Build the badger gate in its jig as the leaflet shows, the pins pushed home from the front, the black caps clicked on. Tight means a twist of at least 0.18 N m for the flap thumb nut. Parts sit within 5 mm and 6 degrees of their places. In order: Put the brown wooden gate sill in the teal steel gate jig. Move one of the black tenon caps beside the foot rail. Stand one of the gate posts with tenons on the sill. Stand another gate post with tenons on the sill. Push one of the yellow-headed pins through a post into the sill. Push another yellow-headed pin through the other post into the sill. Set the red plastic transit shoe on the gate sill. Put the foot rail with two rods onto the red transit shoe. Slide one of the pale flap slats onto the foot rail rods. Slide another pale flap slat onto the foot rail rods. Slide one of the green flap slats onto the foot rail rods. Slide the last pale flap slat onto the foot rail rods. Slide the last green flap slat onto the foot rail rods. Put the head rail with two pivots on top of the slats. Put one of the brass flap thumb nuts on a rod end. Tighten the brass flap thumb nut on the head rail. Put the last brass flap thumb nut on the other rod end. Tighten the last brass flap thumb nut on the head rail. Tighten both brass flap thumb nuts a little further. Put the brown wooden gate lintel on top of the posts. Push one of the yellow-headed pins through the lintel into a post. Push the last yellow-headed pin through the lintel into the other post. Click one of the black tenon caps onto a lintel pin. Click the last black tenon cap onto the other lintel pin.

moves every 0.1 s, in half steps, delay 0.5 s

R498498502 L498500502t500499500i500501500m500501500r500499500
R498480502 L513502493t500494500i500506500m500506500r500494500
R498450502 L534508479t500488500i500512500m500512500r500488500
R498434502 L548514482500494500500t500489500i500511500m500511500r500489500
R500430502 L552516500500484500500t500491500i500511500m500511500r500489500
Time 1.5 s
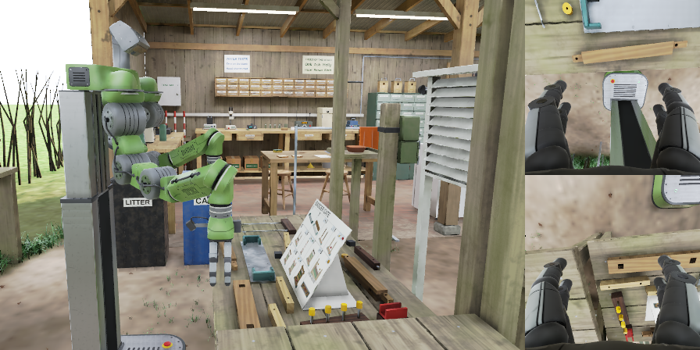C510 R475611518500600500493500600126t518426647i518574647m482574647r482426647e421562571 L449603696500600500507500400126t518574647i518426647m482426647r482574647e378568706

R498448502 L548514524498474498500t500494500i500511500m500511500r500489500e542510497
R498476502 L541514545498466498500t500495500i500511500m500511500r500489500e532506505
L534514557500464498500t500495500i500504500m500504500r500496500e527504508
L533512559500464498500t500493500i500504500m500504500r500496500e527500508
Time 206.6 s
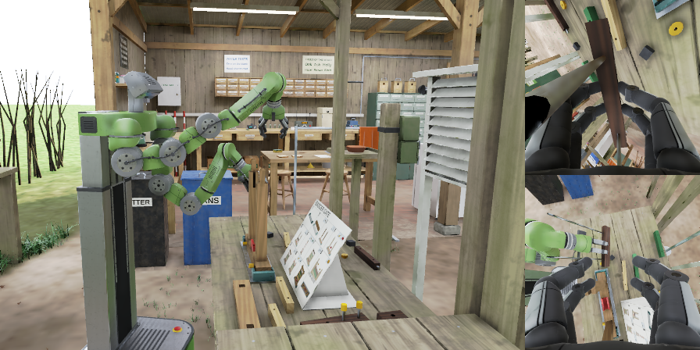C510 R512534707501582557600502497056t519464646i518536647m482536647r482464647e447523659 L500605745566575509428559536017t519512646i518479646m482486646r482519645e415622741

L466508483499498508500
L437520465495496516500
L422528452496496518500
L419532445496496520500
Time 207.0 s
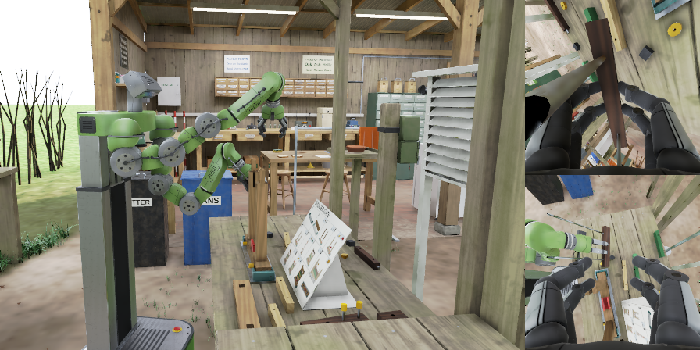C510 R512534707501582557600501497056t519464646i518536647m482536647r482464647e447523659 L500605745566574509428560536017t519512646i518479646m482486646r482519645e415622741

L426534434494496523500
L435536425494494523500
L453536416494492523500
L466536407494492521500
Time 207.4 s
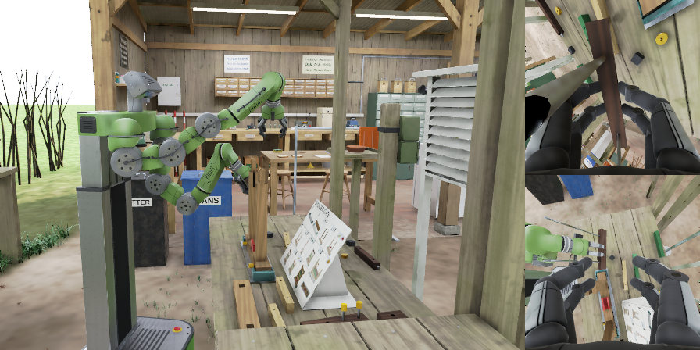C510 R512534707501582557600502497056t519464646i518536647m482536647r482464647e447523659 L493608741561578508424556534017t519512646i518479646m482486646r482519645e410621740

L474536402491492517500
L478534402491492515500
L483530399491492513500
L493528398493492513500
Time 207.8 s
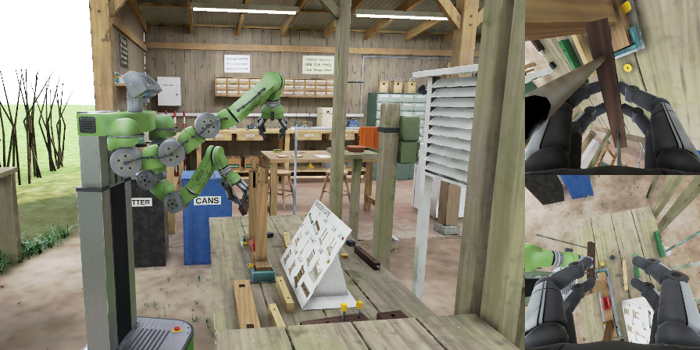C510 R511534707501582557600501497056t519464646i518536647m482536647r482464647e447523659 L477616728548587507415545529017t519512646i518479646m482486646r482519645e397619738

L509522397493492515500
L526516399492490519500
L540510402492490523500
L550506407492490523500
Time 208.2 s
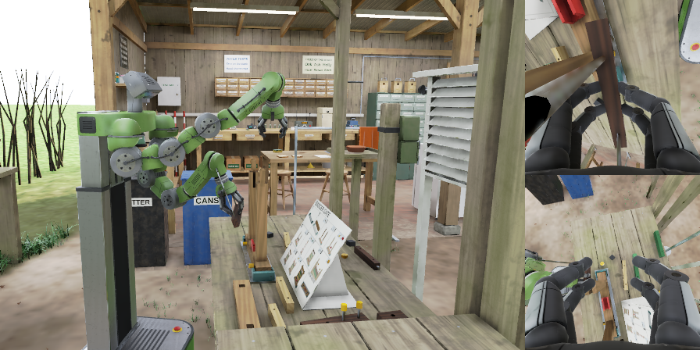C510 R512534707501582557600501497056t519464646i518536647m482536647r482464647e447523659 L470624708536593506408534522017t519512646i518479646m482486646r482519645e397614735

Re500500500 L555502417492490523500e581444441
L552500429492490521500e576448449
L531496459493494513500
L509494487
